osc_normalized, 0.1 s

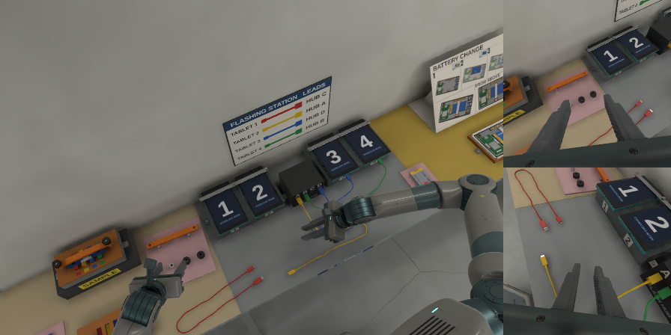R 554 -51 911, 32 56 -77, 87 -50 0, 25. L 578 392 1113, 58 -25 -78, -39 -92 0, 60. Base. Camera 110 217 2179, 52 -14 -84, -43 -90 -11

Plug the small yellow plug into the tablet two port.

[-0.050, 0.024, -0.014, 0.007, 0.000, 0.114, 0.61, 0.000, 0.000, 0.000, 0.000, 0.000, 0.000, 0.06, 0.000, 0.000, 0.000]
